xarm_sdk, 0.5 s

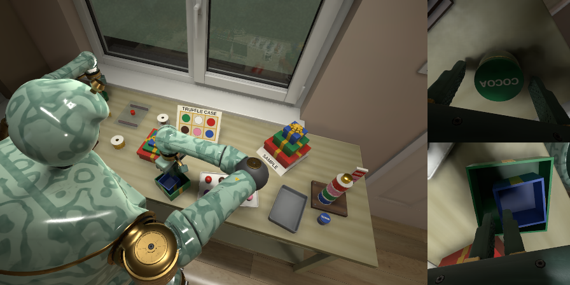R 368 -16 76, 0 -1 -100, -100 4 0, 12. L 499 618 26, -1 0 -100, 53 85 0, 82. Base. Camera 78 -370 853, 52 32 -79, 59 -81 6
right.set_servo_cartesian([368.2, -15.7, 75.9, 179.7, -0.3, -92.2])
right.set_gripper_position(92)
left.set_servo_cartesian([499.4, 618.0, 25.6, -179.9, -0.4, 148.0])
left.set_gripper_position(636)
base.move(0.0, 0.0, 0.0)

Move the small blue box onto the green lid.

right.set_servo_cartesian([367.6, -16.4, 67.4, 179.8, -0.1, -92.3])
left.set_servo_cartesian([499.0, 616.5, 35.5, -179.9, -0.4, 148.0])
left.set_gripper_position(397)
base.move(-0.1, 0.2, 0.0)
